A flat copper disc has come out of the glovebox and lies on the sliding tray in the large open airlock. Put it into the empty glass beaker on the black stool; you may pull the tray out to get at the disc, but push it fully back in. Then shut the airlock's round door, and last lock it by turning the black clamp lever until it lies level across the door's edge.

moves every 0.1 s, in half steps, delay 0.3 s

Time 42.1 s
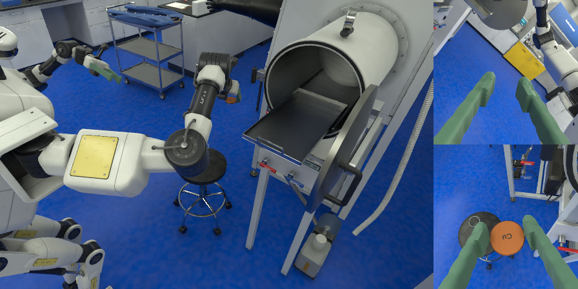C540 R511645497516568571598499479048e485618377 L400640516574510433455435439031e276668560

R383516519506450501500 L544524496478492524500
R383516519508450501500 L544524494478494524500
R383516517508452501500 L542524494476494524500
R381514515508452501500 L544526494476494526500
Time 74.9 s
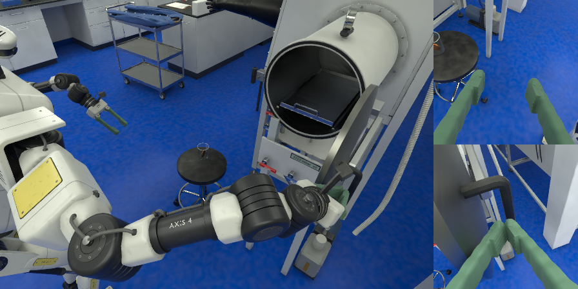C540 R579629360571546553560500420000e452617310 L387711524575561475468500405059e257679551

R432500569e474508480
R433500575500496502500e483506488
R433500582500496502500e491506493
R436504592
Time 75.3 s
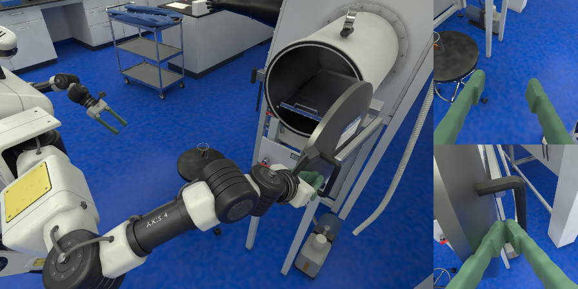C540 R565629373570546554561499421000e445620305 L387711524575562475468500405059e257680551

R439500600500496502500
R443502606498494502500
R450498607e543500534
R458500612500496502500
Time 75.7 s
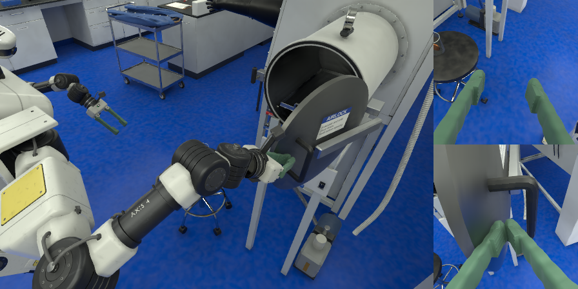C540 R549629394569547555563500422000e445620305 L387711524575561475468500405059e257679551

R466500614500496502500
R472500615
R479500616500496500500
R487500618502496498500
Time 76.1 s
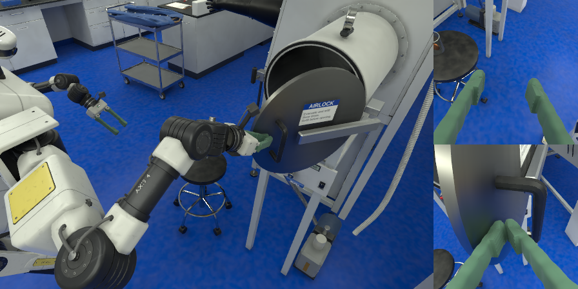C540 R541629414568547557564500423000e455620313 L387711524575561475468500405059e257680551

R495500617504496496500
R501500616504498496500
R507498614504498496500
R514498611506498495500e542502586
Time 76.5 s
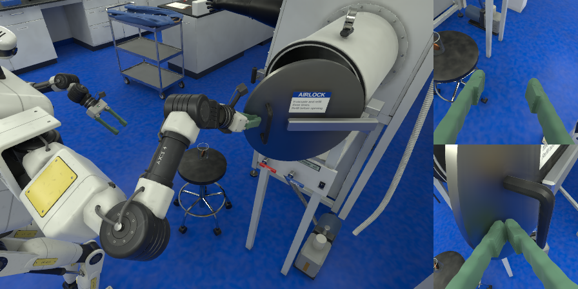C540 R537629439567547558566499425000e469620330 L387711524575562475468500405059e257680551

R520500607506498495500e535500579
R523498598504498496500
R524500590504498496500
R527498580504498496500
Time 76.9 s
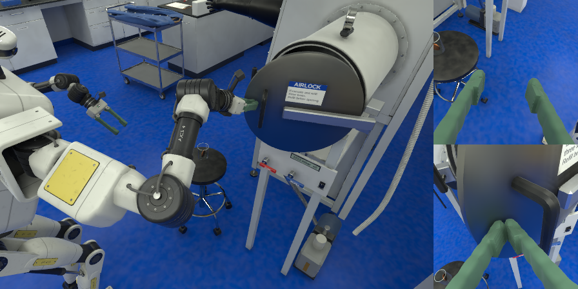C540 R539629463567543561567500426000e479620349 L387711524575561475468500405059e257679551

R527500570504498496500
R528498560504498496500
R527498550
R526498544504500496500
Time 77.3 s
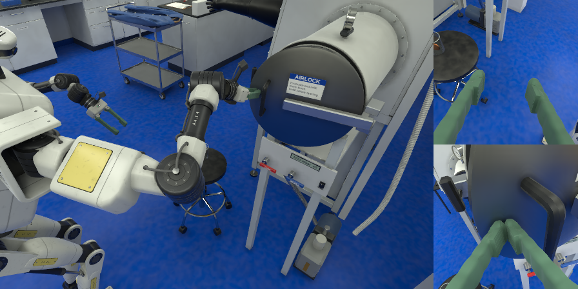C540 R544629482567540563569500427000e484622365 L387711524575562475468500405059e257680551

R524498538
R521500534
R519500530502498498500
R517500527
